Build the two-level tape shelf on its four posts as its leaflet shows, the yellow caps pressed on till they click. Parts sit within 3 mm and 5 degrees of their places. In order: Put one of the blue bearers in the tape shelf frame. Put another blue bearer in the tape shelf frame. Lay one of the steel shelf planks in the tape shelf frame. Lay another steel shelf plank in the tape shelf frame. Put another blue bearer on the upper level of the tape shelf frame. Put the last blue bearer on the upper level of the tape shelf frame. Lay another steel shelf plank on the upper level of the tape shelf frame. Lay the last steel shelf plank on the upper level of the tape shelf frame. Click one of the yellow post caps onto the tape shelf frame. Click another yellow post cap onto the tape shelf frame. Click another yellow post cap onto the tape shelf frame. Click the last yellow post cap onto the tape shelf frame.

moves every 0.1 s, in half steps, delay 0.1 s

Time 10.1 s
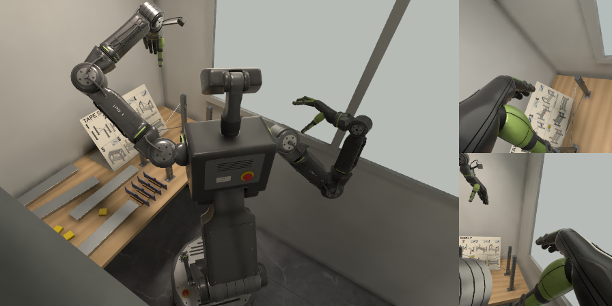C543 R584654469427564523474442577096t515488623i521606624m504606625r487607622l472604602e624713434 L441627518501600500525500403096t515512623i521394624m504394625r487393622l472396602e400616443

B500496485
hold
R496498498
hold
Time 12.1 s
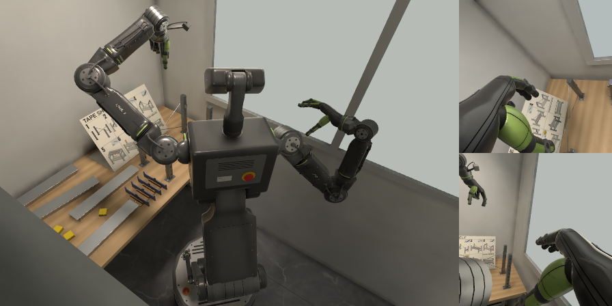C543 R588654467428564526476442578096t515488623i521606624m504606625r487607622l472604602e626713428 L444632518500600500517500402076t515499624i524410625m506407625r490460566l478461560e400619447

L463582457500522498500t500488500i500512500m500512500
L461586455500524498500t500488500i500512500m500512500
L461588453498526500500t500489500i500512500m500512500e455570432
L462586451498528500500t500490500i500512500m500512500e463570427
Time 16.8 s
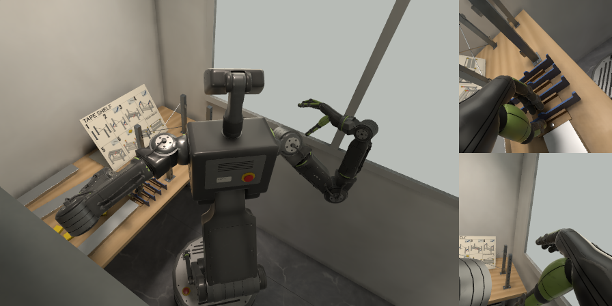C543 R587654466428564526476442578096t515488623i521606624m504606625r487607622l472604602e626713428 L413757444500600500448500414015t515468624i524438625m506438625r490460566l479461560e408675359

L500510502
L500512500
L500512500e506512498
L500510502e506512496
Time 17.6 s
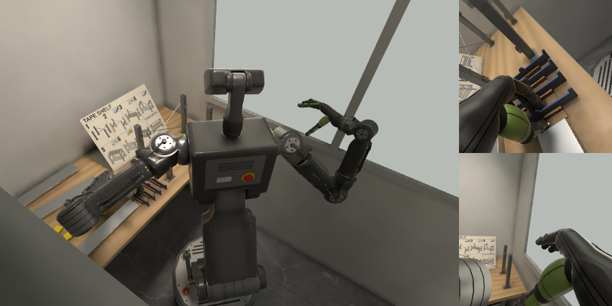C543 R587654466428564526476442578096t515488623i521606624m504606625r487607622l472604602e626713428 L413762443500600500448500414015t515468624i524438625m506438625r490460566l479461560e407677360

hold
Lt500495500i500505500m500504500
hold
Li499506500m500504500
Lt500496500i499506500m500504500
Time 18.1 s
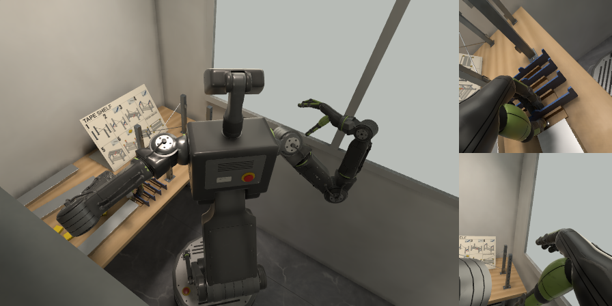C543 R587654466428564526476442578096t515488623i521606624m504606625r487607622l472604602e626713428 L413762444500600500448500414009t515465624i524442626m506441625r490460566l479461560e407677360

Lt500496500i500506500m500504500
Lt500496500i500500499m500504500
L500498502t500496500m500505500
L500490500t500498499i499505498m500501499
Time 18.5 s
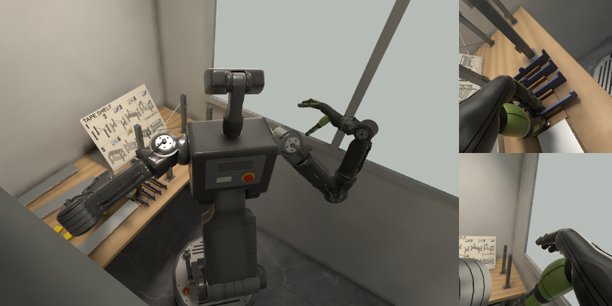C543 R587654466428564526476442578096t515488623i521606624m504606625r487607622l472604602e626713428 L413762444500600500448500414001t515462625i524445626m506445625r490460566l479461560e407677360

L498476500t501492497i499508499m500503498r500500498l500500498
L498460502t502487495i498510498m500506496r500500497
L500452502t502485494l501500497
L502460502i498509497r500500497
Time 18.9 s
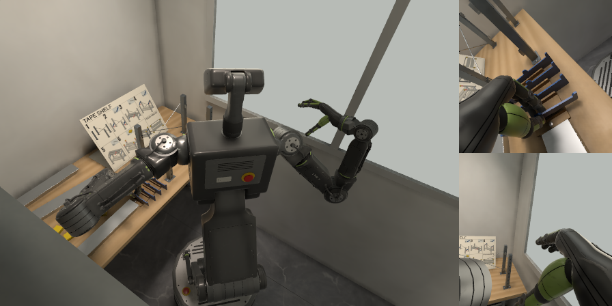C543 R587654466428564526476442578096t515488623i521606624m504606625r487607622l472604602e626713428 L413757443500600500448500414000t515461624i524447626m506446625r490460565l478461558e408675359

L502472502m499506497r500500497l501499498
L500486502t501486495l500500498
Lr500500497l500500498
hold
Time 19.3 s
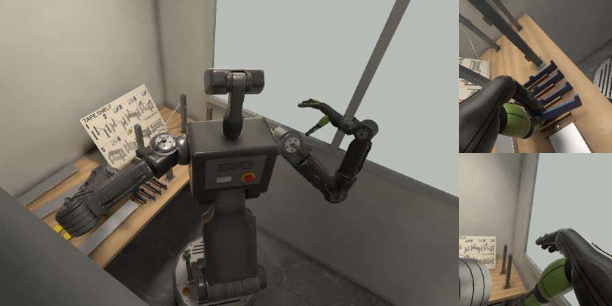C543 R587654466428564526476441578096t515488623i521606624m504606625r487607622l472604602e626713428 L413751443500600500448500414000t515460624i525448626m506446625r490460561l479460556e409672357

Lt502486495r500499497l500499498
L500496504
L499490508
L501484518500500498500r499499498l500499498e496506504
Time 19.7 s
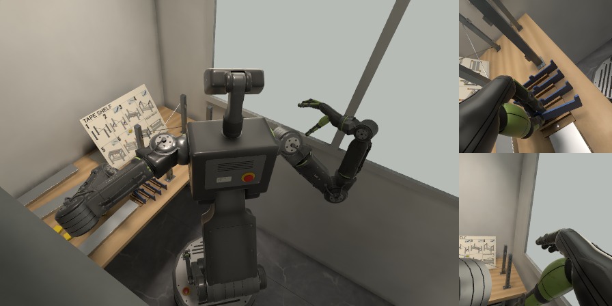C543 R587654466428564526476442578096t515488623i521606624m504606625r487607622l472604602e626713428 L413751444500600500448500414000t515460624i525448626m506446625r490459558l479459553e409672357

L503480538500502498500
L505478561500504498500
L510480577500504496500r500499499
L511484589500508494500
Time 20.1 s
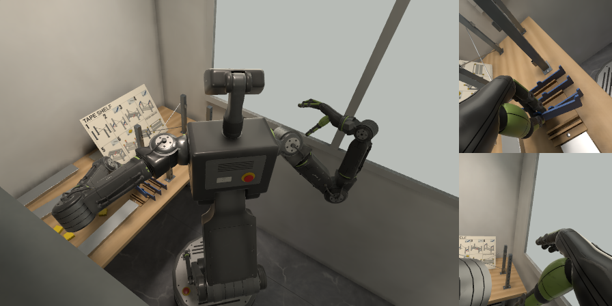C543 R587654466428564526476441578096t515488623i521606624m504606625r487607622l472604602e626713428 L414747451501600500447501415000t515460624i525448626m506446625r490459556l478458552e403673363

L511488589501514488500e424470603
L510490585501516486500e431458613
L510494577501512490500e450468603
L511498565502506494500i497509496r500499500e468480582
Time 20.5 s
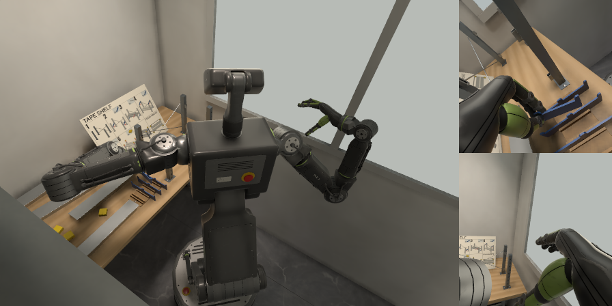C543 R587654466428564526476442578096t515488623i521606624m504606625r487607622l472604602e626713428 L417744470509600500440505420000t515460624i525448626m506446625r490458556l478458551e387668385

L513504543e482490555
L510506523
L505504508500500500500
Lm500505498
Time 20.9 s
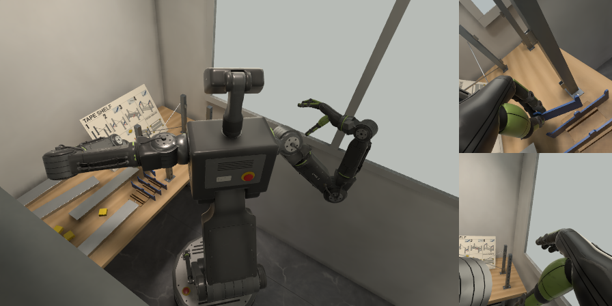C543 R587654466428564526476442578096t515488623i521606624m504606625r487607622l472604602e626713428 L419745481512599500438508422000t515461624i524449626m506446625r490457556l478458551e382665398

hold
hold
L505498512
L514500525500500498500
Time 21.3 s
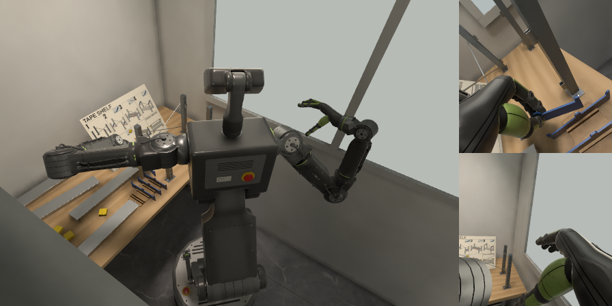C543 R587654466428564526476442578096t515488623i521606624m504606625r487607622l472604602e626713428 L420745481512599500438508422000t515460624i524449626m506446625r490457556l478458551e382665399

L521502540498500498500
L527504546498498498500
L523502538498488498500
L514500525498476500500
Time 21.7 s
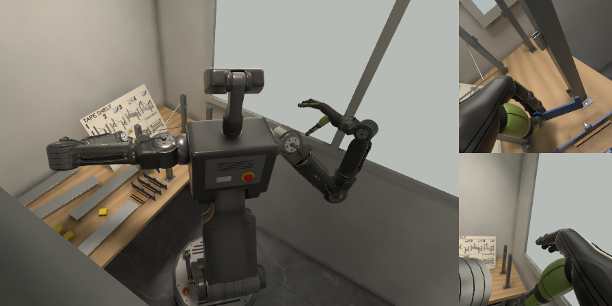C543 R587654466428564526476442578096t515488623i521606624m504606625r487607622l472604602e626713428 L424746488513599500438508422000t515460624i524449626m506446625r490457556l478458551e381665409

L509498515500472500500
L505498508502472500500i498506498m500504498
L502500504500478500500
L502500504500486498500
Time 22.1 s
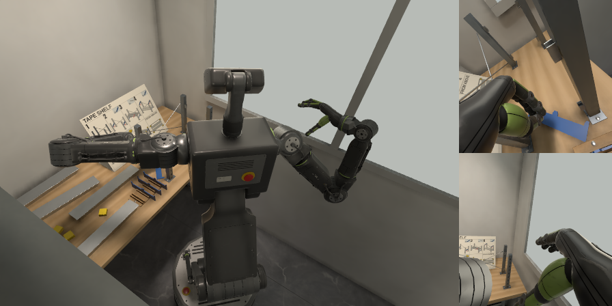C543 R587654466428564526476442578096t515488623i521606624m504606625r487607622l472604602e626713428 L426746492513599502454508411000t514456623i524451625m506448624r490457556l478458551e380665411

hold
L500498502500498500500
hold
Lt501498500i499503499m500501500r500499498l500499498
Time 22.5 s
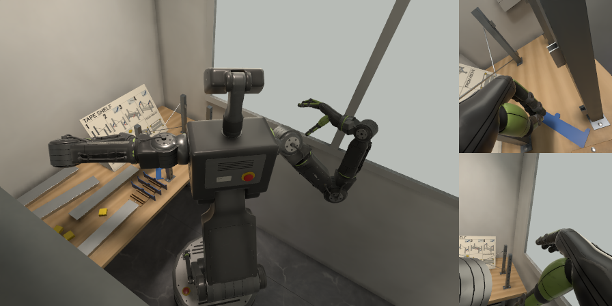C543 R587654466428564526476442578096t515488623i521606624m504606625r487607622l472604602e626713428 L426746493514599503460508409000t514456623i523450625m506448624r490457556l478458551e380665410

Lt501500500i500501499m500499500r500499499l500500499
Lt501505502i501493502m499502498
Lt500521504i501476504m499510485r500501502l500500501
Lt499533503i497459502m499513468l500500502
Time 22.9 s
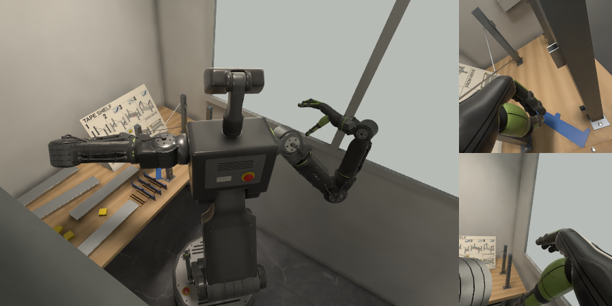C543 R587654466428564526476442578096t515488623i521606624m504606625r487607622l472604602e626713428 L426746493514599503460508409000t515460624i524446626m506449623r490456555l478458550e380665410

Lt501540500i495458498m501507457r500504506l501501503
Lt501533498i491467495m501498466r500502509l501503507
Lt501521497i494482495l501502504
Lt500514497i496492497r500500504
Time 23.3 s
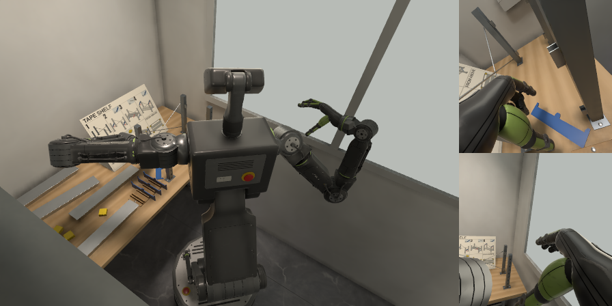C543 R587654466428564526476442578096t515488623i521606624m504606625r487607622l472604602e626713428 L426746493514599503460508409060t515503626i518399625m506458577r490460563l479460556e380665410

Lr500500502l500500502
Ll500501502
Ll500501502
Ll500500502
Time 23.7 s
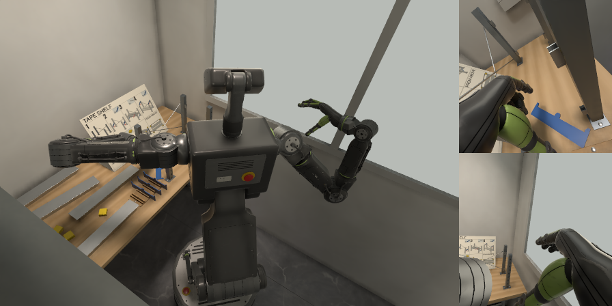C543 R587654466428564526476442578096t515488623i521606624m504606625r487607622l472604602e626713428 L426746493514599503460508409072t515512623i515394623m506456574r490460566l478461558e380665410

L502498500t500487501i500515502
L506494502500496500500t500483501i500519497
L514486503498490502500t500485499i500517495
L526474506498484506500t500490493i501514483
L531466510497476508500t501489486i501511486
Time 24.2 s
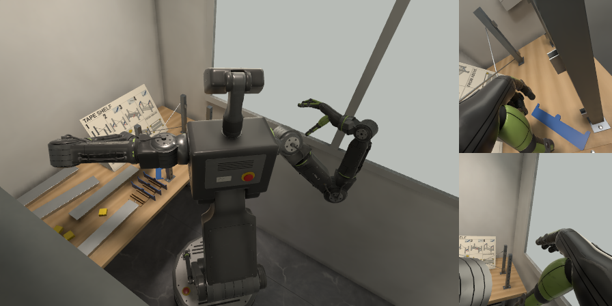C543 R587654466428564526476442578096t515488623i521606624m504606625r487607622l472604602e626713428 L428745493513599502463507407047t515497624i515413621m506456574r490460566l478461560e380665410

L525468518497470510500t501490485i501509490
L514474525497468510500t501489488i500503497
L506480529495468508500t500495495i500502500
L498486530495468508500
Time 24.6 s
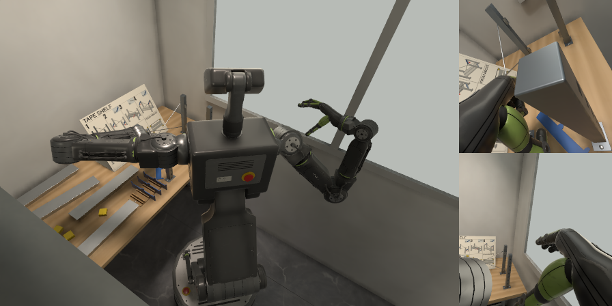C543 R587654466428564526476442578096t515488623i521606624m504606625r487607622l472604602e626713428 L433738496506600502483503402029t517484608i517425608m506456574r490460566l478461560e380664416

L494490530495468508500t499498499i500502499
L492490529495466508500t500500499i500501500
L492492527495468508500t500498499i500503499m500500499l501500499
L494494526495468508500t501494499i501507498m500500497r500500497l501500497
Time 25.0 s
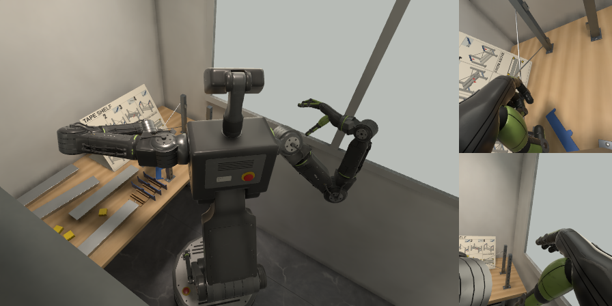C543 R587654466428564526476442578096t515488623i521606624m504606625r487607622l472604602e626713428 L431736502500600499508499400024t516480606i517427607m506456574r490460566l478461560e381664427

L496498520494468506500t500500501i500499500m500501500r500500499l501500500
L497498516494468506500t500501501m500500501r500500501l500500501
L499498510496468506500
L499498508496468506500t500501500e514496549
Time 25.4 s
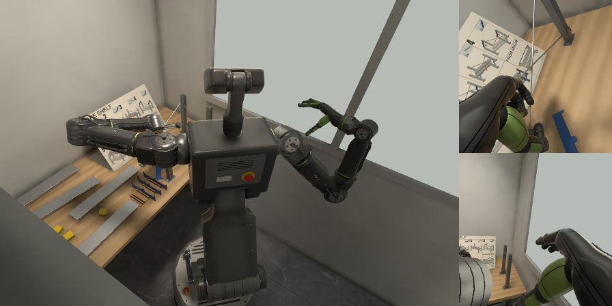C543 R587654466428564526476442578096t515488623i521606624m504606625r487607622l472604602e626713428 L430735507496600495532496405022t517479607i517428607m506457574r490460565l479461559e383664438

L502500504496468506500e518494552
L504502502496468506500
L504502500494468506500
L504502496494468506500
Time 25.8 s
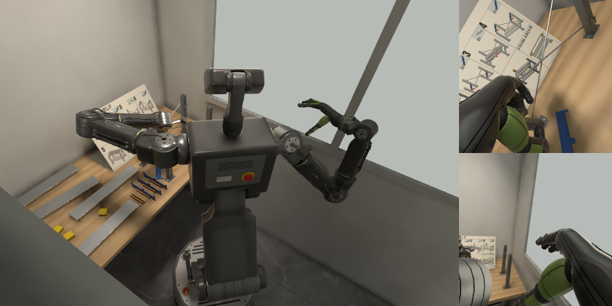C543 R587654466428564526476442578096t515488623i521606624m504606625r487607622l472604602e626713428 L431735508494599490555495416024t516480607i517426607m506456574r490460566l479461560e386664449

L504504494496468506500
L505508492496468504500
L503510492496468504500
L501510492494466506500
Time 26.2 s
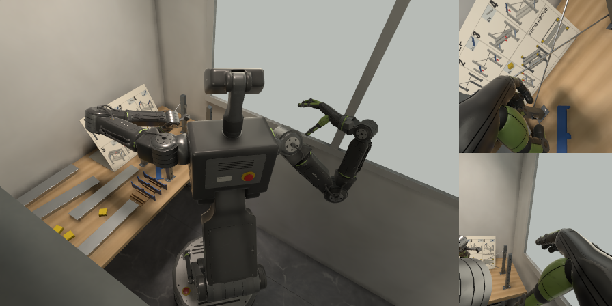C543 R587654466428564526476442578096t515488623i521606624m504606625r487607622l472604602e626713428 L432736506494599485574494433024t516480607i517426607m506456574r490460566l479461560e391666458

L501514490494466504500
L499516488494468504500e516510523
L497520486494468504500e518508523
L495520486494468504500e516502521
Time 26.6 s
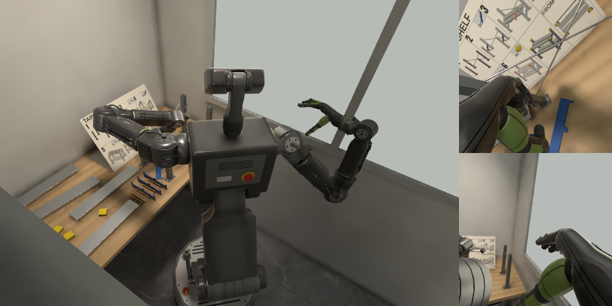C543 R587654467428564526476442578096t515488623i521606624m504606625r487607622l472604602e626713428 L432740504496598479590494457024t516480607i517426607m506456574r490460566l479461560e396669465

L493524483492468503500e516498521
L493526483492468503500e516496521
L493528481492470503500e513498517
L492530479492470503500e509508511
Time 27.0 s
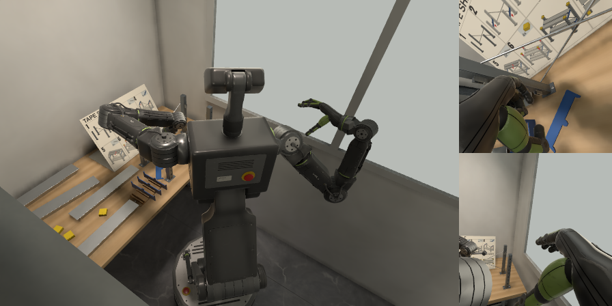C543 R587654466428564526476442578096t515488623i521606624m504606625r487607622l472604602e626713428 L431745500499596473597495478024t516480607i517426607m506456574r490460566l479461560e398669468

L490532479492468503500
L490532479492468503500
L490534479492468503500
L490536479492470503500
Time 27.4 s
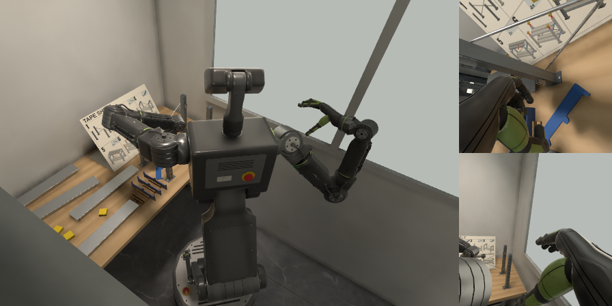C543 R587654466428564526476442578096t515488623i521606624m504606625r487607622l472604602e626713428 L430752496504594467600497502024t516480607i517426607m506456574r490460566l479461560e400673470

L491540483494476504500
L493540487496482502500
L496534494
L498524498500498500500
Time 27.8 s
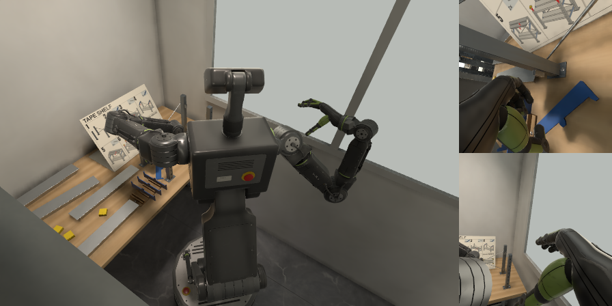C543 R587654467428564526476442578096t515488623i521606624m504606625r487607622l472604602e626713428 L428761492508593464598500521024t516480607i517426607m506456574r490460566l479461560e402679470

L498512498
hold
hold
hold
hold
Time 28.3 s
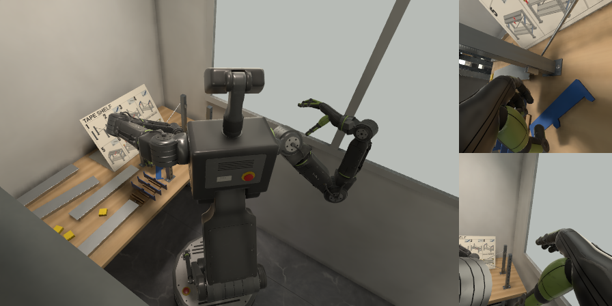C543 R587654467428564526476442578096t515488623i521606624m504606625r487607622l472604602e626713428 L428764492509593464597500522024t516480607i517426607m506456574r490460566l479461560e402681470

L500498498
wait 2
L498500498
L498502498
L500506498
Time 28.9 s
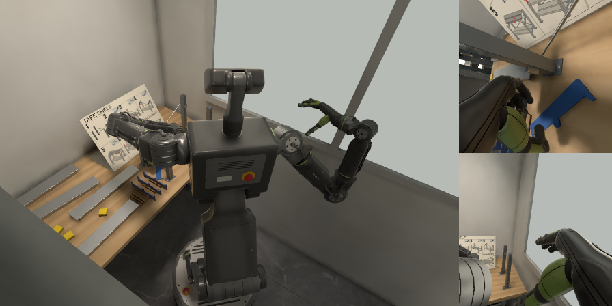C543 R587654467428564526476442578096t515488623i521606624m504606625r487607622l472604602e626713428 L428764492509593464597500522024t516480607i517426607m506456574r490460566l479461560e402681470

L502510500
L502510500
L502510500500502500500
L502510500
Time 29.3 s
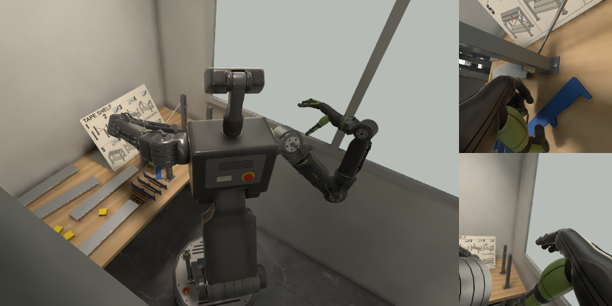C543 R587654467428564526476442578096t515488623i521606624m504606625r487607622l472604602e626713428 L429766492509593464598500522024t516480607i517426607m506456574r490460566l479461560e403682470

L500510500
L498510500
L498510498
L500510498
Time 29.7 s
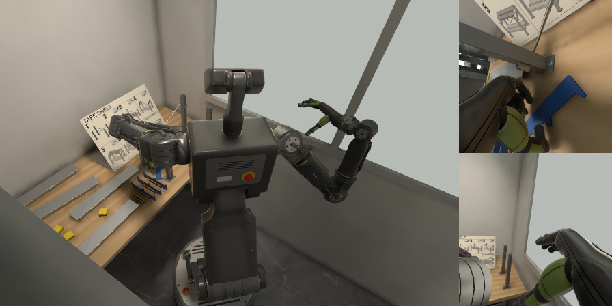C543 R587654467428564526476442578096t515488623i521606624m504606625r487607622l472604602e626713428 L429769492508593463598500522024t516480607i517426607m506456574r490460566l479461560e404684470

L500508498
L500506500
hold
hold
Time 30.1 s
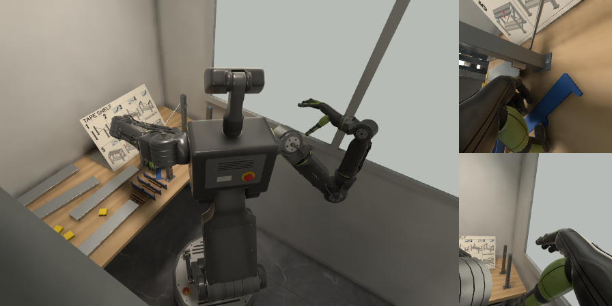C543 R587654467428564526476442578096t515488623i521606624m504606625r487607622l472604602e626713428 L429771492508593463598500521024t516480607i517426607m506456574r490460566l479461560e405685471

hold
hold
L498500498
hold
L498502498
hold
L500502498
Li500500501
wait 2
L500500498500500498500
hold
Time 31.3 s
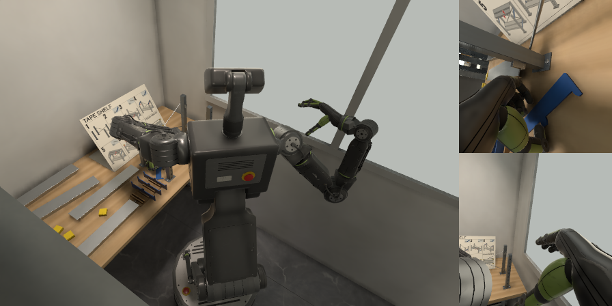C543 R587654466428564526476442578096t515488623i521606624m504606625r487607622l472604602e626713428 L429771492508593464598500522024t516480606i517427607m506456574r490460566l479461560e405685471

hold
Lt500496500i500503501
Lt501495500i501505501
hold
Lt501497500i501505500
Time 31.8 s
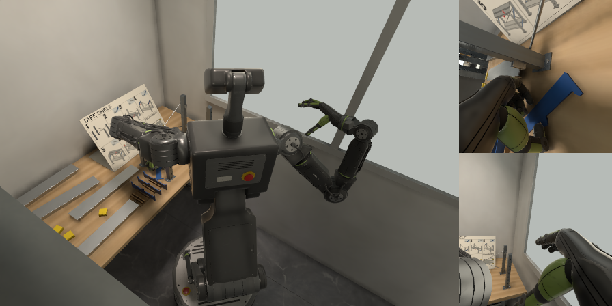C543 R587654466428564526476442578096t515488623i521606624m504606625r487607622l472604602e626713428 L429771492508593464598500522020t516477607i517428608m506456574r490460566l479461560e404685470

Li500505500
Lt500498500i500505500
L498500500t500503500i500505500
Li500502500
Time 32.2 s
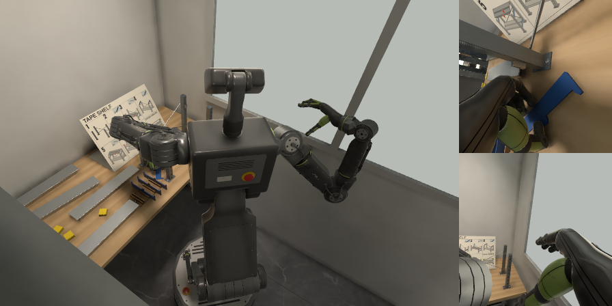C543 R587654466428564526476442578096t515488623i521606624m504606625r487607622l472604602e626713428 L429771492509593464598499522014t517474606i517434608m506456574r490460566l479461560e404685470

Lt500499499i500502499m500500499r500500499l500500499
L500502500t501495499i501503499m500500497r500500497l500500497
Li500502499l501500497
Li501503499m500500497r500500497
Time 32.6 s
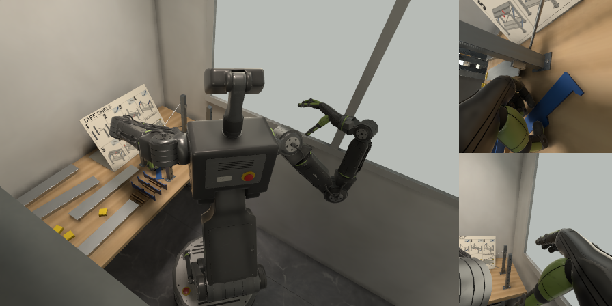C543 R587654466428564526476442578096t515488623i521606624m504606625r487607622l472604602e626713428 L429771492509593464598499522014t517474606i518436607m506456572r490460564l478461558e404685470

Lt501497499m500500497r500500497l501499498
R496498500 L498500500m500500497l500500498
Lm500500497r500500497l500500498
Lm500500497r500500497l500500498
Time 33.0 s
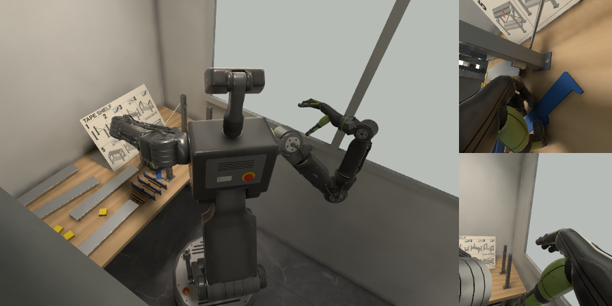C543 R587654466428564526476442578096t515488623i521606624m504606625r487607622l472604602e626713428 L429771492509593464598499521013t517473606i518435608m506456569r490460561l479460555e404685470

hold
Lm500500497r500499498l500499498
hold
hold
Lr499499499l500499499
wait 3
L496494500
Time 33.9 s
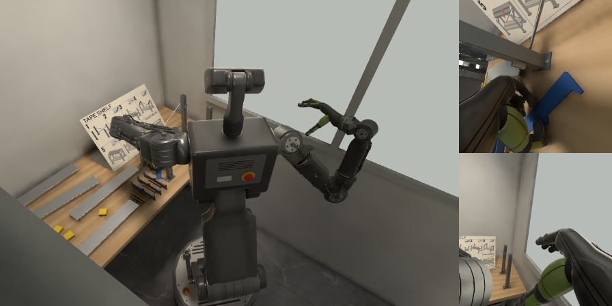C543 R587654466428564526476442578096t515488623i521606624m504606625r487607622l472604602e626713428 L429771492509593464598499521013t517473607i518435608m506456565r490458557l478459552e404685470

L496486500
L498482500t499499499r500499500
L500482498t500498500i500503500m500500501r500500501l500500501
L500480498t500498500
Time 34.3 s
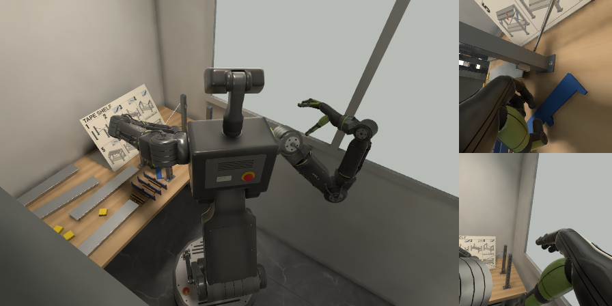C543 R587654467428564526476442578096t515488623i521606624m504606625r487607622l472604602e626713428 L429768492509593464598499522009t517471605i519439606m506456565r490458557l478459552e404684470

L498484498t501496501i500503502m500500510r500502509l501502508
Lt500496501i500504501
Lt500496501i500504501m500500507r500501506
Lt500496500i500505500
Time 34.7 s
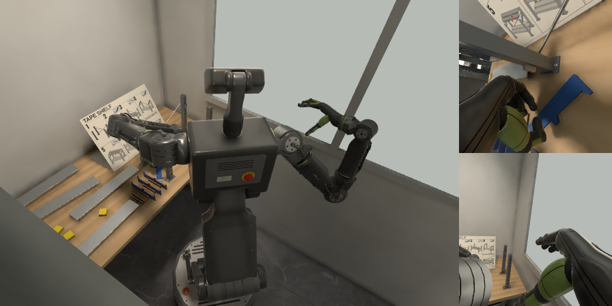C543 R587654467428564526476442578096t515488623i521606624m504606625r487607622l472604602e626713428 L429765492509593464598499522003t518467607i519443608m506456573r490460566l479461559e403682469

Lt500496500i501505500
Li501505500
Lt500497500
Lt500510500i498485500
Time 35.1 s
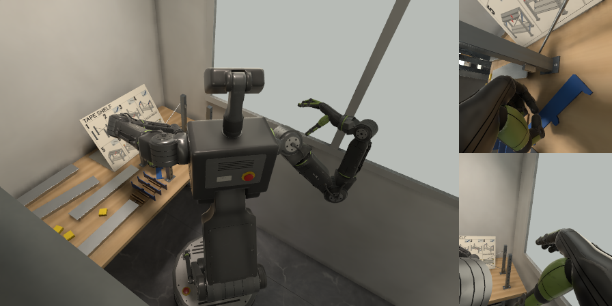C543 R587654467428564526476442578096t515488623i521606624m504606625r487607622l472604602e626713428 L429765492509593464598499522000t518463607i519448608m506456574r490460566l479461560e403682470

L498498502502500500500t499516500i497480499
L498498504506498500500i497480499
L498496506510498503500t499509500
L497496510514498503500
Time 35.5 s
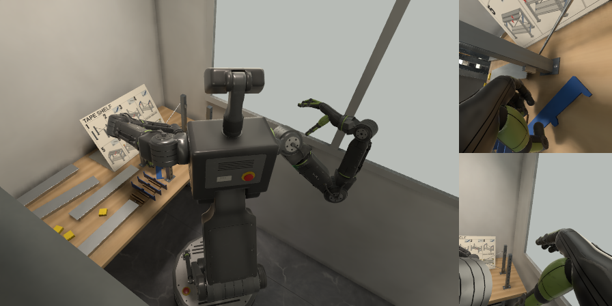C543 R587654467428564526476442578096t515488623i521606624m504606625r487607622l472604602e626713428 L429765492509594466597499522020t517477607i517429608m506456574r490460566l479461560e402682469

L497496512518498503500i500499500
L497496514518498505500
L497496514518496505500
L497496512518496503500
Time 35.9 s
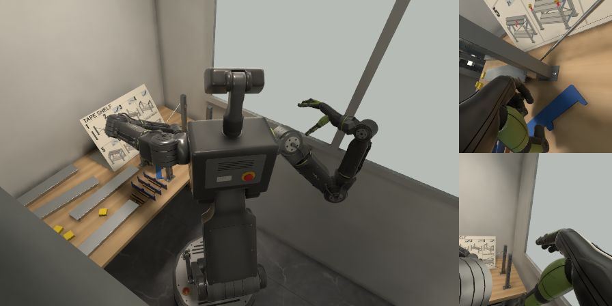C543 R587654466428564526476442578096t515488623i521606624m504606625r487607622l472604602e626713428 L428765496505598478597500524023t516480607i516426608m506456574r490460566l479461560e401682468

L495496510516498503500
L497496510512500503500
L498498506508500501500
L498498502504498500500
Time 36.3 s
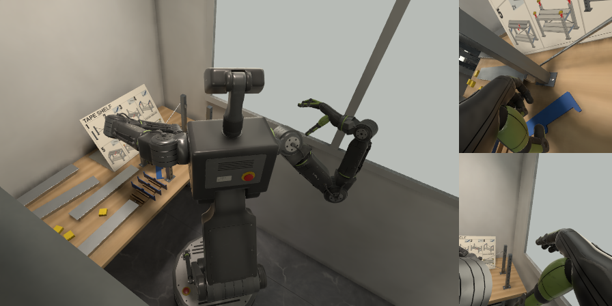C543 R587654466428564526476442578096t515488623i521606624m504606625r487607622l472604602e626713428 L428764499503599489597499525023t516480607i517426608m506456574r490460566l479461560e400681467

hold
L500500500
hold
hold
